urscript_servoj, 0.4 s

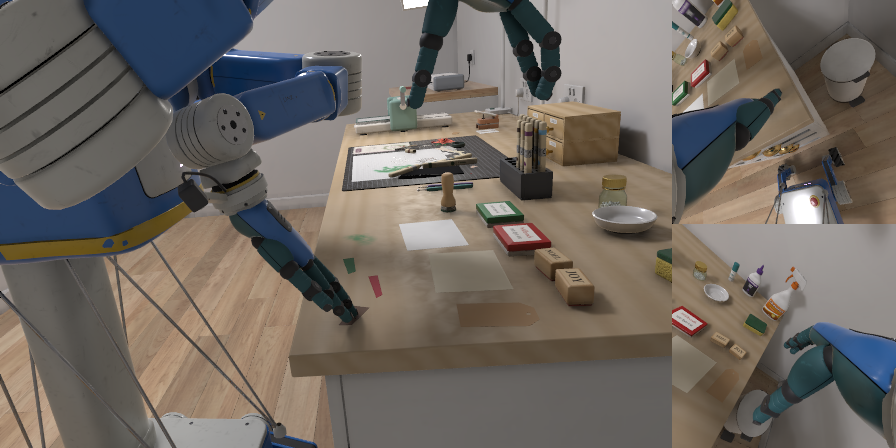R joints 65 63 -31 112 65 -98 52, 576 -204 265, 0 0 -100, 100 0 0, 96, tips 15 -12 123, 21 106 124, 4 106 125. L joints 87 0 -79 96 69 -96 129, 329 -210 28, -34 -11 -93, -89 -28 36, 28, tips 55 -104 74, 26 -141 100, 5 -152 103. Torso joints 471. Camera 510 -708 307, -16 93 -32, 99 13 -10
servoj([1.1416, 1.0914, -0.5486, 1.9493, 1.1326, -1.7075, 0.9035]) # right
rq_move(0) # right
set_thumb([0.015, -0.012, 0.123]) # right
set_index([0.021, 0.106, 0.124]) # right
set_middle([0.004, 0.106, 0.125]) # right
servoj([1.5168, 0.0019, -1.3784, 1.6750, 1.2047, -1.6796, 2.2546]) # left
rq_move(181) # left
set_thumb([0.055, -0.104, 0.074]) # left
set_index([0.026, -0.141, 0.100]) # left
set_middle([0.005, -0.152, 0.103]) # left
set_torso([0.471])

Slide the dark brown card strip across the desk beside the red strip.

servoj([1.1434, 1.0915, -0.5479, 1.9497, 1.1337, -1.7094, 0.9040]) # right
servoj([1.5345, 0.0216, -1.3406, 1.6949, 1.2538, -1.6908, 2.2518]) # left
rq_move(182) # left
set_index([0.027, -0.143, 0.097]) # left
set_middle([0.004, -0.152, 0.104]) # left
set_torso([0.470])
